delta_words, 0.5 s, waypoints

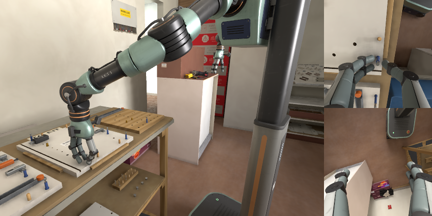R 424 113 1348, 0 100 0, -68 0 -73, 126, tips 0 -75 146, 12 74 147, -12 74 147. L -263 340 527, -2 100 1, 88 3 -47, 16, tips 0 17 146, 12 -16 147, -12 -15 146. Base. Camera 393, 0 29 96, 100 0 0

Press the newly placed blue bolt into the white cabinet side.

R right 0 tipaway 0 L left 5 up 33 away 7 tipright 1 open 1t500500500i500500500m500499500 B500500500
